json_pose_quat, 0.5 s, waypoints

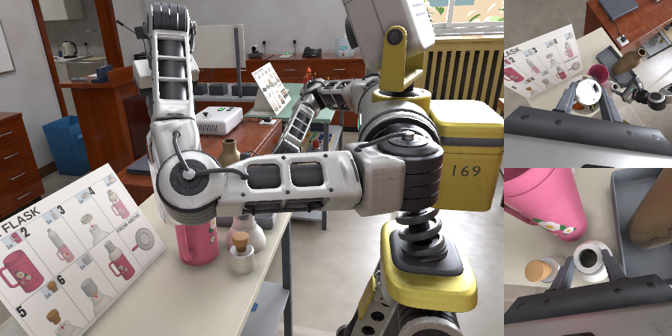R 410 -160 897, 56 10 -82, 17 -99 -1, 50. L 502 52 1247, 39 -43 -81, -75 -66 0, 41. Base. Camera 126 748 1441, 25 -88 -40, -97 -25 -6
{"right": {"position": [0.410, -0.160, 0.897], "rotation": [0.028, -0.951, -0.079, -0.297], "gripper": 0.050}, "left": {"position": [0.502, 0.052, 1.247], "rotation": [0.124, 0.868, -0.392, 0.279], "gripper": 0.041}, "base": [0.000, 0.000, 0.000]}

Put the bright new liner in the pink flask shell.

{"right": {"gripper": 0.040}, "left": {"position": [0.538, -0.090, 1.262], "rotation": [0.118, 0.880, -0.359, 0.289], "gripper": 0.000}}
